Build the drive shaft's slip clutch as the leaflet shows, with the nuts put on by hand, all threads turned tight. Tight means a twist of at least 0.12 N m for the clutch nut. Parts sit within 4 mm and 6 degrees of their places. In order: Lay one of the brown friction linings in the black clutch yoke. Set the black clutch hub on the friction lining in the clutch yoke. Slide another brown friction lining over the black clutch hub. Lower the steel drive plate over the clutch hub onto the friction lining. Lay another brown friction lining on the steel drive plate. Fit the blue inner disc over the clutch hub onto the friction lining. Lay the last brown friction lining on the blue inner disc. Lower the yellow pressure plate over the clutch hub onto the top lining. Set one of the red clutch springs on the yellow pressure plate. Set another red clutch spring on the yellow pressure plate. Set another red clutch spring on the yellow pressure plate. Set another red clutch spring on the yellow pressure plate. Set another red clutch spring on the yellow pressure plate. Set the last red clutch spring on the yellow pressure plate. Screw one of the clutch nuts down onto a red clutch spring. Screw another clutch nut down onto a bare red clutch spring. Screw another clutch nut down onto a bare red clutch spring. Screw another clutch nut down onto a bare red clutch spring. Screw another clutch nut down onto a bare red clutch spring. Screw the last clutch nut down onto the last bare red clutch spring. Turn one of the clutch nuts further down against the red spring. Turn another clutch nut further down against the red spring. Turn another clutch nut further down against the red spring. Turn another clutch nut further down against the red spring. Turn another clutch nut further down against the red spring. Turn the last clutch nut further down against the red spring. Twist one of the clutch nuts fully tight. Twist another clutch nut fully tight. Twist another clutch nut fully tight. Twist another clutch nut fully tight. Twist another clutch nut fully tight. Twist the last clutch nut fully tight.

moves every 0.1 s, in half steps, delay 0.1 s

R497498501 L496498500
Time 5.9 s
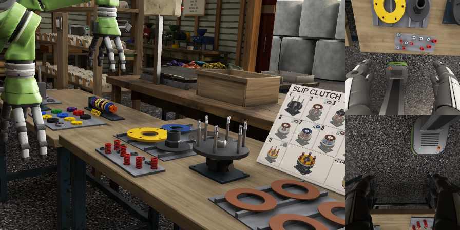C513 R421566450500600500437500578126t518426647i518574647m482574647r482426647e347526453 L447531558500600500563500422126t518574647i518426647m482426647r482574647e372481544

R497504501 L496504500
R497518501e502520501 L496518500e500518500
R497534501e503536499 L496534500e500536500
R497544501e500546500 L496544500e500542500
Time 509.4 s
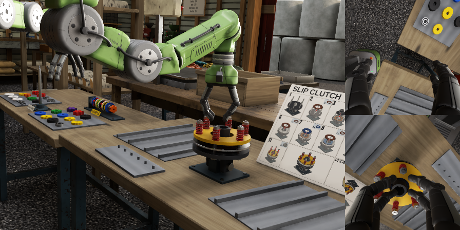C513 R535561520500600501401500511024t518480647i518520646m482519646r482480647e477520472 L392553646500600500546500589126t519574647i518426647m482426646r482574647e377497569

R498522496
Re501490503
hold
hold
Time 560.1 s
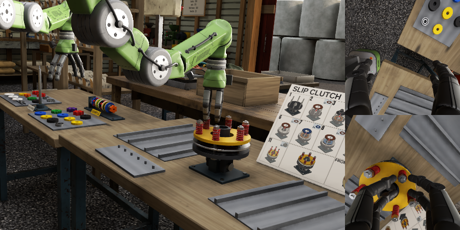C513 R534565545500600500519500598023t519481646i518520646m482520646r482480647e484523489 L392553646500600500546500589126t519574647i518426647m482426646r482574647e377497569

R500498496500504500500t500504500i500496500m500495500
R500498496500504500500r500505500
Rt500504501i500496501m500495500r500505500
Rt500504501i500496501m500495500r500505500
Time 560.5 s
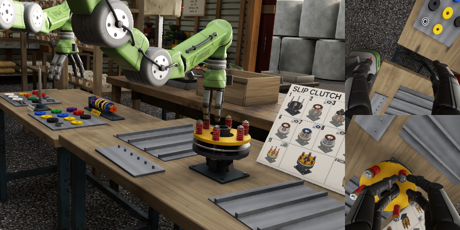C513 R534565545500600500522500598016t519484646i518516646m482515647r482486647e484523489 L392553646500600500546500589126t519574647i518426647m482426646r482574647e377497569

Rt500499500i500496500m500495500r500505500
R501498498i500500499m500495500r500506500
Rt500499499m500495500r500505500
Rm500495500r500506500
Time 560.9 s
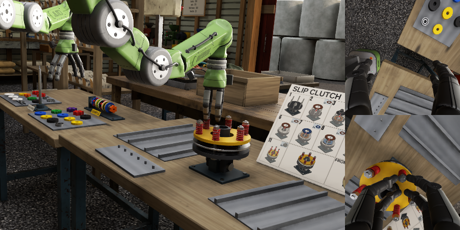C513 R534565545500600500522500598016t519483647i518516647m482509647r482492647e485523489 L392553646500600500546500589126t519574647i518426647m482426646r482574647e377497569

R499498495500502500500i500499500m500497500r500502500
R499498495500510500500t500513495i500482493m500483491r500518491
R499498495501520498500t500525487i500465480m500467477r500534476
R497498494501524498500t500532480i500455468m500458465r500543464
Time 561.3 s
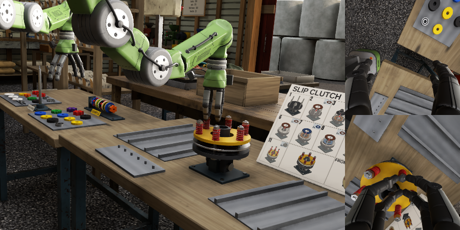C513 R534565545500600500529500596011t519486646i518513646m482505646r482495646e484523489 L392553646500600500546500589126t519574647i518426647m482426646r482574647e377497569

R497498494500524500500i500457469m500459467r500541465
R497498494500524500500t500531481r500541466
R499498495500524500500
R499498495499526502500
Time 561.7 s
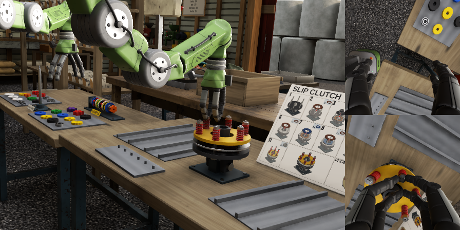C513 R534565544501600501545499589010t517487645i518513646m482505645r482496645e484524488 L392553646500600500546500589126t519574647i518426647m482426646r482574647e377497569

R499498495499524502500
R499498495500516500500
hold
hold
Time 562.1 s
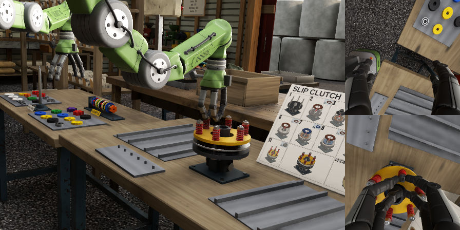C513 R534565543500600501555499584010t517487645i518513645m482505645r482496645e484525488 L392553646500600500546500589126t519574647i518426647m482426646r482574647e377497569

hold
hold
hold
R500498496
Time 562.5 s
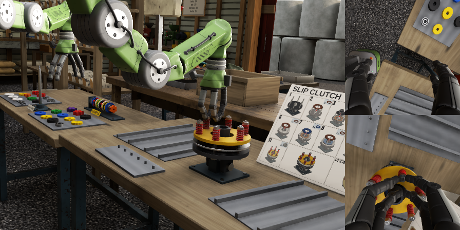C513 R534565543500600501555499584010t517487645i518513645m482505645r482496645e484524488 L392553646500600500546500589126t519574647i518426647m482426646r482574647e377497569

Ri499457470
Ri499457470
Rt502531482i498457470
Ri498457470
Rt501517492i499475488m500477486r500524486
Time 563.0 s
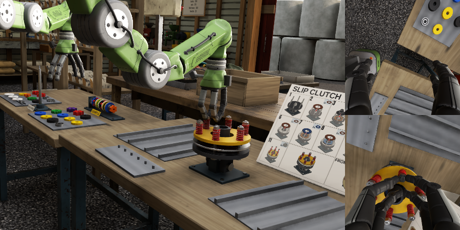C513 R534565543500600501555499584010t517487645i518513645m482505645r482496645e484524488 L392553646500600500546500589126t519574647i518426647m482426646r482574647e377497569

R500498496499500502500t499500500i500499500m500499500r500501500
R499498497499498502500t500499500i500501500m500501500r500499500
R499498497498496499500t500499500m500501500r500499500
R500498496498494499500t500499499i500501499m500501499r500499499
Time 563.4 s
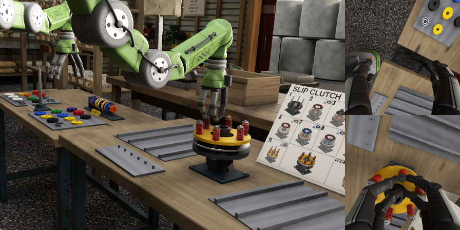C513 R534565543500600500554500584015t517484646i518516646m482507646r482494646e484524488 L392553646500600500546500589126t519574647i518426647m482426646r482574647e377497569

R499496497500494500500t500498499i500501499m500502499r500498499
R501494498500494500500t501491500i500508500m500513500r500488500
R499490497t501485501i500515500m500520501r500479501
R501476494500498500500t501481501i500519501m500523501r500475501
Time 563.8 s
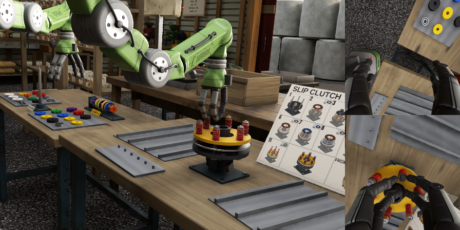C513 R534564543500600499550500587025t517479646i518520646m482513645r482488646e484523488 L392553646500600500546500589126t519574647i518426647m482426646r482574647e377497569

R505456491t501481501i500519501m500522501r500476501
R523450472t501481500i500518500m500521500r500479499
R547462442500502500500t500481500i500518500m500520500r500480500
R563478421t500482500i500519500m500520500r500481500
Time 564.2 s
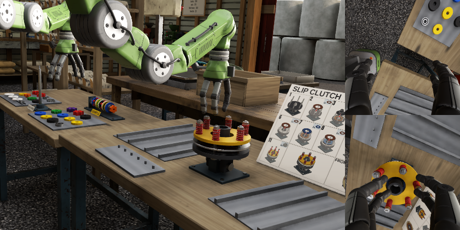C513 R538556539500600500550500587071t518455647i518542647m482540647r482460647e487519486 L392553646500600500546500589126t519574647i518426647m482426646r482574647e377497569

R571488416500502500500t500484500i500519500m500519500r500481500
R571492416500504500500t500482500i500519500m500519500r500481500
R570490418t500487501i500517500m500519500r500481500
R568490417500502500500i500511499
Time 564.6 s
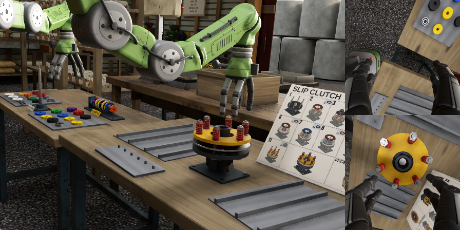C513 R553554522500600500552500586117t518433647i518566647m482564647r482436647e495517479 L392553646500600500546500589126t519574647i518426647m482426646r482574647e377497569

R568490417500504500500t500495499r500493499
R569490415t500498500
R571488416499502497500t500498499i500501500
R568490417499502497500
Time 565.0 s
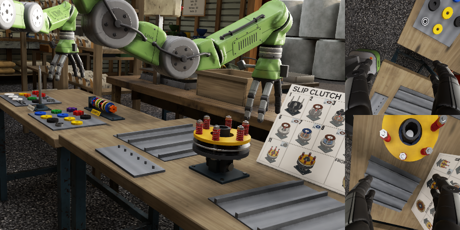C513 R569552504499600500553500585126t518426647i518573646m482574647r482426647e504514473 L392553646500600500546500589126t519574647i518426647m482426646r482574647e377497569

R568490417498504499500
R561490424
R548492440
R530494460501502498500
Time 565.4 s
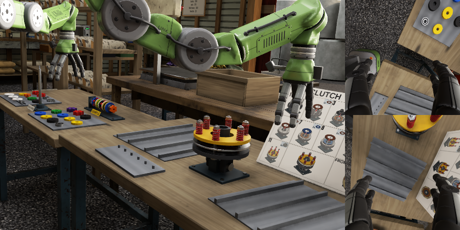C513 R584550488499600500555501584126t518426646i518574647m482574647r482426646e513508467 L392553646500600500546500589126t519574647i518426647m482426646r482574647e377497569

R513494482
R499496497
hold
hold
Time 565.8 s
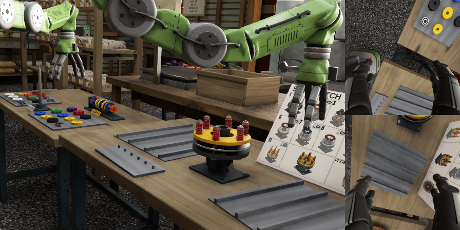C513 R587550484500600500556500583126t518426646i518574647m482574647r482426646e514507465 L392553646500600500546500589126t519574647i518426647m482426646r482574647e377497569

hold
hold
R496498500
hold
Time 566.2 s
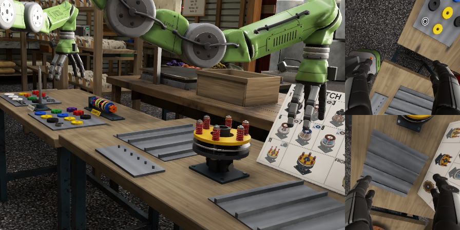C513 R587550484500600500556500583126t518426646i518574647m482574647r482426646e514507466 L392553646500600500546500589126t519574647i518426647m482426646r482574647e377497569

hold
hold
hold
hold
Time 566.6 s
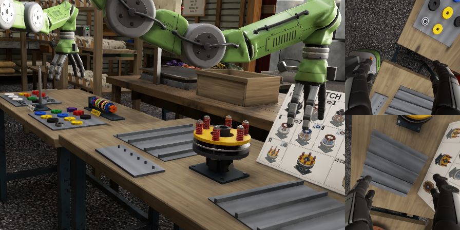C513 R587550485500600500556500583126t518426646i518574647m482574647r482426646e514507466 L392553646500600500546500589126t519574647i518426647m482426646r482574647e377497569

hold
hold
hold
hold
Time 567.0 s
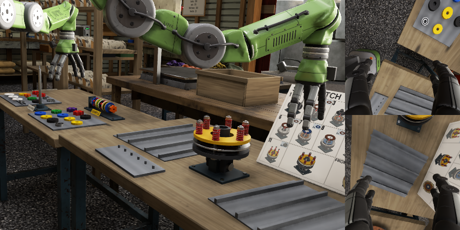C513 R587550485500600500556500583126t518426646i518574647m482574647r482426646e514507466 L392553646500600500546500589126t519574647i518426647m482426646r482574647e377497569

done
